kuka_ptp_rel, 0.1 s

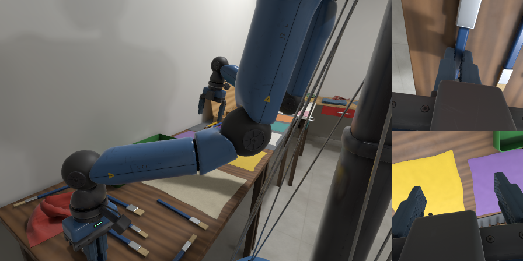R joints -3 -1 119 0 -110 -87, 441 -196 223, 14 1 -99, 99 0 14, 94. L joints 39 2 80 0 -82 -43, 360 445 27, 0 0 -100, -7 -100 0, 11. Torso joints 806. Base. Camera -2 626 456, 50 -80 -32, -84 -54 4

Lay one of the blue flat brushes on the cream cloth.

L: PTP_REL {A1 -0.36, A2 -0.39, A3 1.61, A4 0.00, A5 -1.08, A6 -0.22}
L: GRIP(0.4)
